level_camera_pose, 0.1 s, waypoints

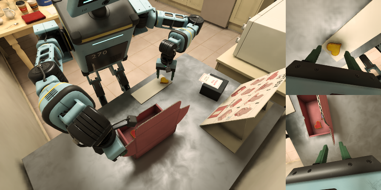R -93 526 212, 18 97 15, 59 2 -81, 36. L 115 704 722, 0 100 0, -97 0 23, 75. Base. Camera 1555, -2 77 64, 100 3 0
R477632303518597515559502419036 L529676430500600500403500523075 B500500500

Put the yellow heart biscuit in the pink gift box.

R477631303 L529683431500600500403500522075
